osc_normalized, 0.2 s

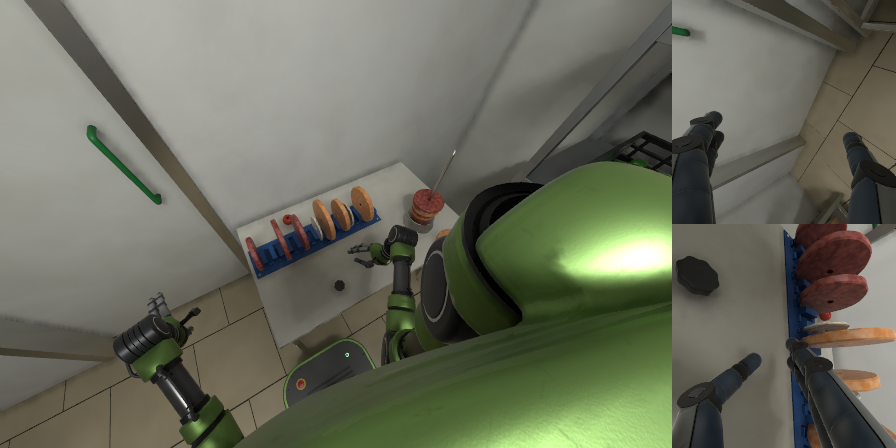R 422 -301 104, 65 50 -57, 64 4 77, 27, tips 0 -34 145, 12 10 156, -12 10 155. L 478 335 182, 74 22 -64, -61 -18 -77, 126, tips 0 75 145, 12 -74 147, -12 -74 147. Base. Head -29 56. Camera 95 -34 922, 49 -27 -83, -48 -88 0

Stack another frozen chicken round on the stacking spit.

[0.018, -0.064, 0.024, 0.235, -0.046, -0.184, 0.57, 0.000, 0.000, 0.000, 0.000, 0.000, 0.000, 0.000, 0.000, 0.000, 0.000, 0.000, 0.000, 0.000, 0.000, 0.000, -1.00, 0.000, 0.000, 0.000, 0.000, 0.000, 0.000, 0.000, 0.000, 0.000, 0.000, 0.000, 0.000, 0.000, 0.000]
